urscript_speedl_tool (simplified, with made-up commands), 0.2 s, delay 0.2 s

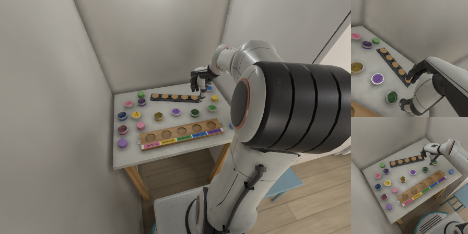R 123 518 637, -1 100 -1, -25 0 97, 63, tips 21 24 177, 33 109 178, 9 110 178, -14 57 94, -30 56 84. Camera 690, 0 74 67, 100 0 0

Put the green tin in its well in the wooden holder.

speedl(in_tool([0.001, -0.001, 0.028, 0.00, 0.00, 0.00]), a=5)
rq_move(136)
set_thumb([0.000, 0.000, 0.000])
set_index([0.000, 0.000, 0.000])
set_middle([0.000, 0.000, 0.000])
set_ring([0.000, 0.000, 0.000])
set_little([0.000, 0.000, 0.000])
